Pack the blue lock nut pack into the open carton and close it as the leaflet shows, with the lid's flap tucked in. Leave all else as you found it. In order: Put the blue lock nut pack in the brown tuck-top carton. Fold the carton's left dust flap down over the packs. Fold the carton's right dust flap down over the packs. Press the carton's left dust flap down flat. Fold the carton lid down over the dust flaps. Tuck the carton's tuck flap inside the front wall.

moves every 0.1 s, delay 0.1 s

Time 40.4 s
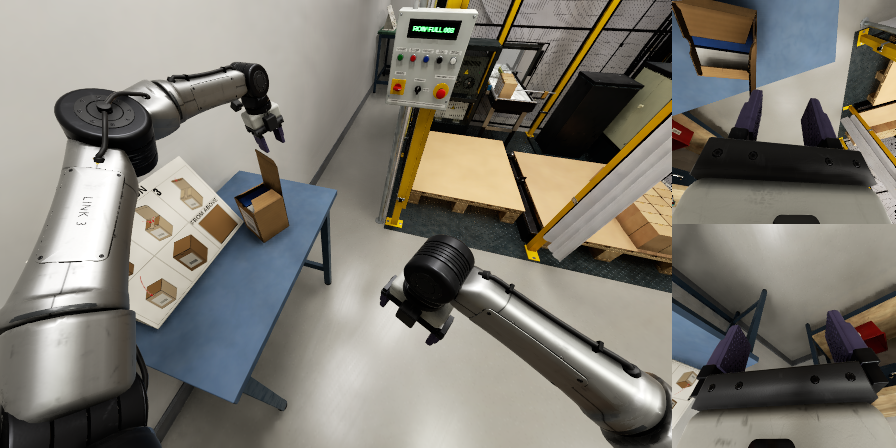C547 R536617295500600500573500431094e590578234 L450590416510599511568485572050e414543336

hold
hold
L497503497
L494507495
L494508495
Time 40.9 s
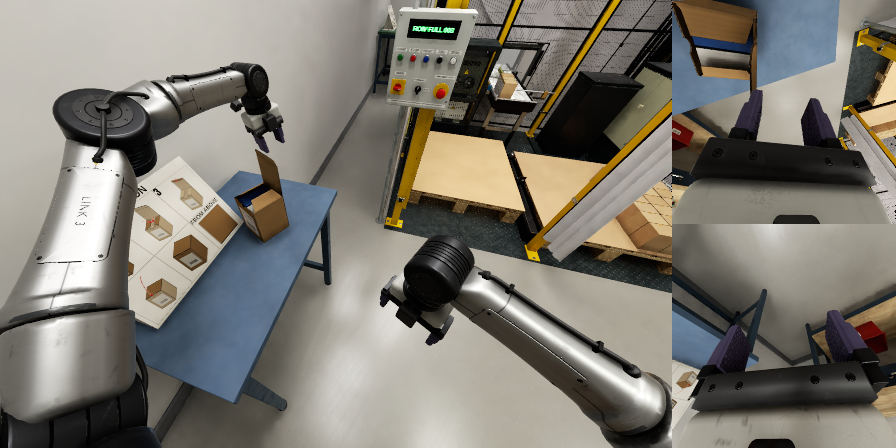C547 R536617295500600500573500431094e590579234 L450591416510599511568485572050e413543336

L497508497
L499508499
L500512499
L500516499
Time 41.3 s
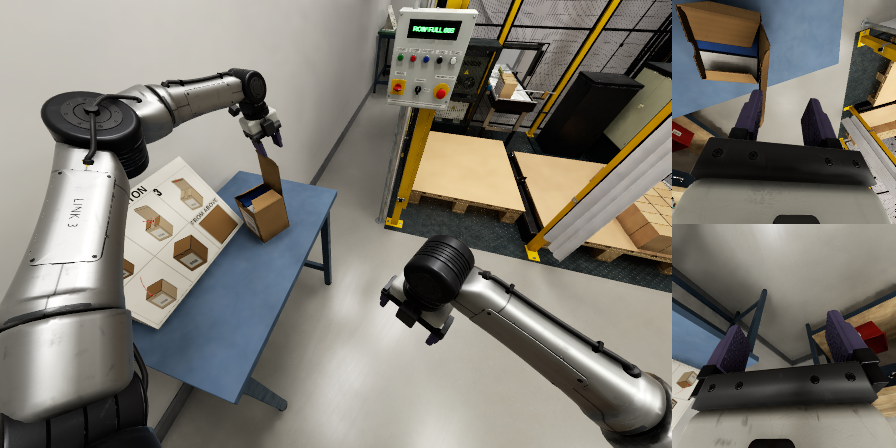C547 R536617295500600500573500431094e590579234 L449593414510599511568485572050e410544335

L500517500
L501516501
L502514501
L501509501
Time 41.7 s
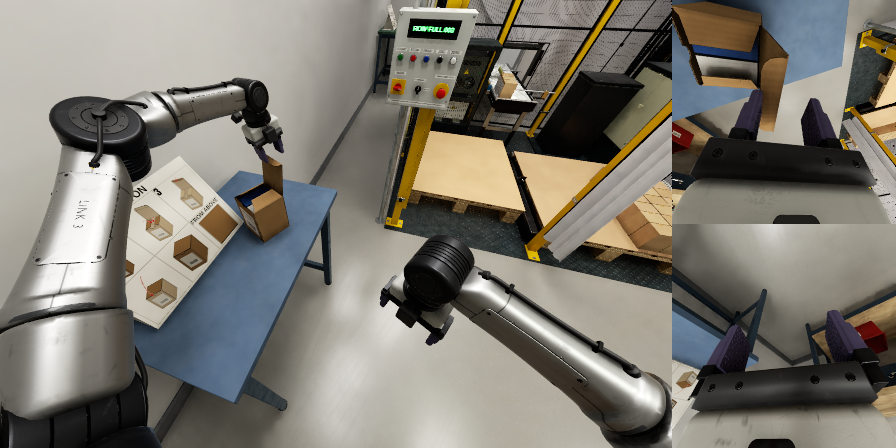C547 R536617295500600500573500431094e590579234 L449600415510599511568485572050e410546336

L500503499
L497494497
L494486494
L489486489
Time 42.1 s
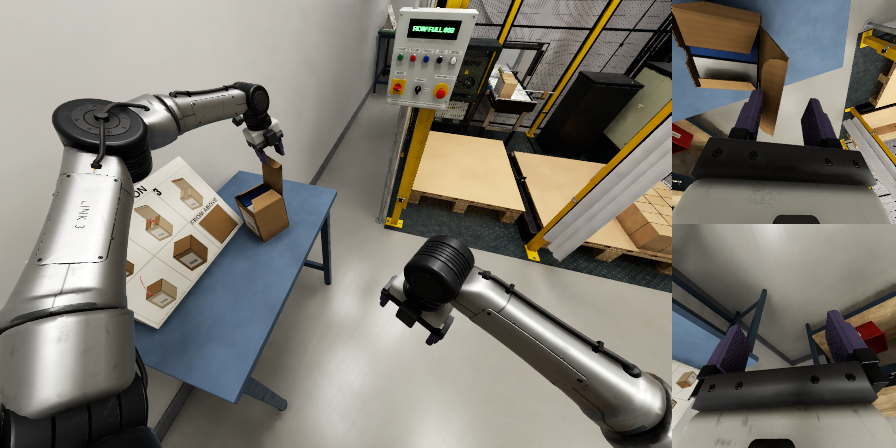C547 R536617295500600500573500431094e590579234 L448599414510599511568485572050e408545335

L485493484
L481511480499500501500
L479525478498500502500
L479522477498500502500
